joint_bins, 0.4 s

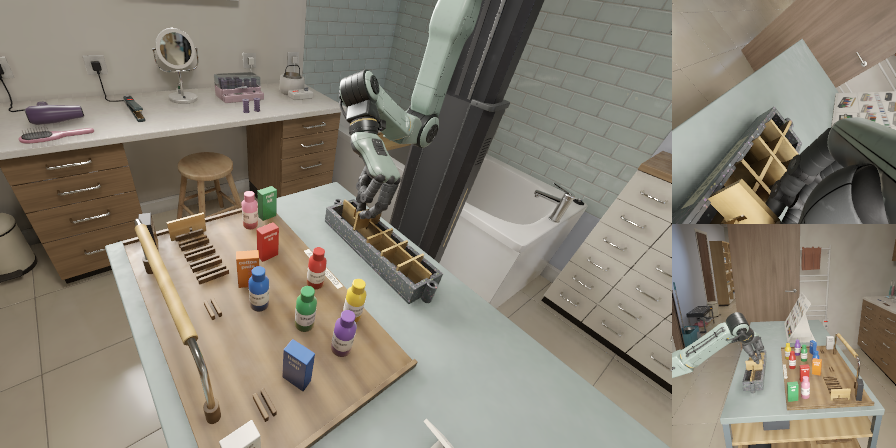R joints -5 -2 124 37 -97 -74, 466 157 99, 29 3 -96, 6 100 4, 0, tips 19 46 148, 30 66 150, 8 65 150, -14 51 68. Torso joints 744. Base. Camera 966 550 527, -57 -55 -61, -75 65 12

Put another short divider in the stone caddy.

129 131 124 130 124 131 0 128 128 128 128 128 128 128 128 128 128 128 128 128 128 128 128
